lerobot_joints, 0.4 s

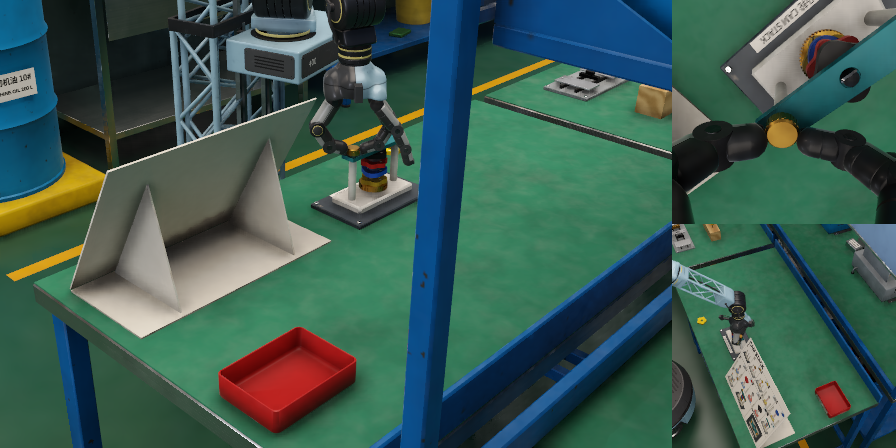R joints 69 32 27 103 -17 48 -67, 501 -480 977, 2 1 -100, 83 55 2, 21, tips 0 -24 157, 30 100 175, 0 20 160, -30 97 175. Torso joints 484. Base. Camera 1174 -1846 1640, -41 78 -47, 88 47 2
{"j1.pos": 68.7, "j2.pos": 32.2, "j3.pos": 27.4, "j4.pos": 103.5, "j5.pos": -17.3, "j6.pos": 48.3, "j7.pos": -66.8, "grip.pos": 14, "thumb_x.pos": 0.0, "thumb_y.pos": -24.5, "thumb_z.pos": 157.1, "index_x.pos": 30.3, "index_y.pos": 100.3, "index_z.pos": 174.7, "middle_x.pos": 0.0, "middle_y.pos": 19.7, "middle_z.pos": 159.5, "ring_x.pos": -30.3, "ring_y.pos": 96.9, "ring_z.pos": 175.2, "t1.pos": 484.0, "forward.pos": 0.0, "left.pos": 0.0, "turn_left.pos": 0.0}

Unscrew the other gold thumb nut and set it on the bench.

{"j1.pos": 61.4, "j2.pos": 30.2, "j3.pos": 17.5, "j4.pos": 104.2, "j5.pos": -10.8, "j6.pos": 46.2, "j7.pos": -30.4, "grip.pos": 20, "thumb_x.pos": 0.0, "thumb_y.pos": -29.5, "thumb_z.pos": 157.1, "index_x.pos": 30.3, "index_y.pos": 100.2, "index_z.pos": 175.0, "middle_x.pos": 0.0, "middle_y.pos": 24.7, "middle_z.pos": 159.5, "ring_x.pos": -30.3, "ring_y.pos": 96.7, "ring_z.pos": 175.9, "t1.pos": 484.5, "forward.pos": 0.0, "left.pos": 0.0, "turn_left.pos": 0.0}
